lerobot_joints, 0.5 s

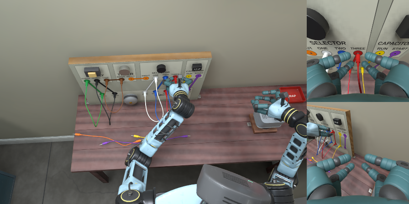R joints 16 30 29 135 68 -94 81, 469 -291 1140, 78 45 -43, 50 -87 0, 25, tips 19 -21 109, 19 21 110, -19 17 131, -19 -16 131. L joints 42 0 -39 103 -13 -86 128, 617 26 1070, 88 0 -47, -1 -100 0, 25, tips 19 20 109, 19 -21 109, -19 -17 132, -19 17 131. Torso joints 688. Base. Camera 29 167 1996, 46 -3 -89, -6 -100 0
{"right_j1.pos": 16.0, "right_j2.pos": 29.8, "right_j3.pos": 29.4, "right_j4.pos": 134.7, "right_j5.pos": 67.8, "right_j6.pos": -94.2, "right_j7.pos": 81.4, "right_grip.pos": 22, "right_thumb_x.pos": 18.6, "right_thumb_y.pos": -20.6, "right_thumb_z.pos": 109.2, "right_index_x.pos": 18.6, "right_index_y.pos": 20.5, "right_index_z.pos": 109.5, "right_middle_x.pos": -18.6, "right_middle_y.pos": 16.6, "right_middle_z.pos": 131.1, "right_ring_x.pos": -18.6, "right_ring_y.pos": -16.5, "right_ring_z.pos": 130.9, "left_j1.pos": 41.8, "left_j2.pos": 0.0, "left_j3.pos": -38.9, "left_j4.pos": 102.6, "left_j5.pos": -12.5, "left_j6.pos": -86.2, "left_j7.pos": 127.8, "left_grip.pos": 23, "left_thumb_x.pos": 18.6, "left_thumb_y.pos": 20.4, "left_thumb_z.pos": 109.4, "left_index_x.pos": 18.6, "left_index_y.pos": -21.1, "left_index_z.pos": 109.4, "left_middle_x.pos": -18.6, "left_middle_y.pos": -16.7, "left_middle_z.pos": 131.5, "left_ring_x.pos": -18.6, "left_ring_y.pos": 17.1, "left_ring_z.pos": 131.4, "t1.pos": 688.4, "forward.pos": 0.0, "left.pos": 0.0, "turn_left.pos": 0.0}

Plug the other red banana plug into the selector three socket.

{"right_j1.pos": 16.0, "right_j2.pos": 29.8, "right_j3.pos": 29.3, "right_j4.pos": 134.7, "right_j5.pos": 67.8, "right_j6.pos": -94.2, "right_j7.pos": 81.4, "right_grip.pos": 23, "right_thumb_x.pos": 18.6, "right_thumb_y.pos": -21.0, "right_thumb_z.pos": 108.9, "right_index_x.pos": 18.6, "right_index_y.pos": 20.5, "right_index_z.pos": 109.7, "right_middle_x.pos": -18.6, "right_middle_y.pos": 16.6, "right_middle_z.pos": 131.1, "right_ring_x.pos": -18.6, "right_ring_y.pos": -16.7, "right_ring_z.pos": 131.5, "left_j1.pos": 41.5, "left_j2.pos": 0.1, "left_j3.pos": -39.0, "left_j4.pos": 103.1, "left_j5.pos": -12.6, "left_j6.pos": -86.5, "left_j7.pos": 127.7, "left_grip.pos": 23, "left_thumb_x.pos": 18.6, "left_thumb_y.pos": 19.9, "left_thumb_z.pos": 108.8, "left_index_x.pos": 18.6, "left_index_y.pos": -21.3, "left_index_z.pos": 109.5, "left_middle_x.pos": -18.6, "left_middle_y.pos": -9.7, "left_middle_z.pos": 131.5, "left_ring_x.pos": -18.6, "left_ring_y.pos": 9.1, "left_ring_z.pos": 131.4, "t1.pos": 688.4, "forward.pos": 0.0, "left.pos": 0.0, "turn_left.pos": 0.0}
